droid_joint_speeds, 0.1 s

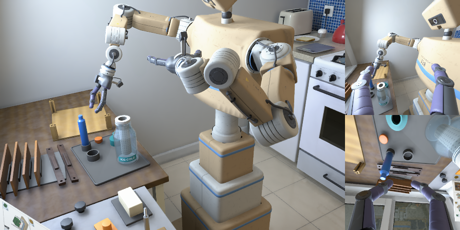R joints 110 36 -111 108 -63 -15 63, 501 -238 222, 49 6 -87, -12 99 0, 40, tips 0 -29 145, 0 27 146. L joints 64 45 -19 102 -74 55 159, 321 150 500, -28 -96 -7, -96 28 2, 126, tips 0 75 146, 0 -74 147. Torso joints 528. Base. Camera 759 990 773, -40 -80 -45, -88 47 -4

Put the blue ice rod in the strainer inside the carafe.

[-0.13, 0.13, -0.06, -0.49, 0.09, -0.02, -0.21, 0.75, 0.000, 0.011, 0.002, 0.000, -0.012, -0.001, 0.00, 0.00, 0.00, 0.00, 0.00, 0.00, 0.00, 0.00, 0.000, 0.000, 0.000, 0.000, 0.000, 0.000, -0.001, 0.000, 0.000, 0.00]
